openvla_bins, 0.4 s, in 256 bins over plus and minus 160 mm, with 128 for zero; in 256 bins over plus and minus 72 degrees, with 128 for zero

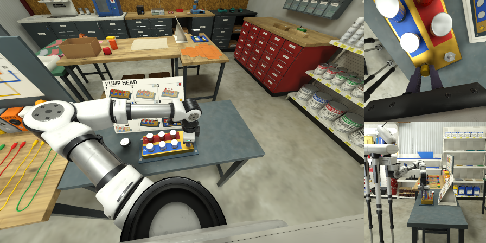R 31 102 607, 0 64 77, 8 -77 64, 21. Base. Head -7 50. Camera 607, 0 -65 -76

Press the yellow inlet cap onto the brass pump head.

128 131 131 128 128 128 29 128 128 128 128 128
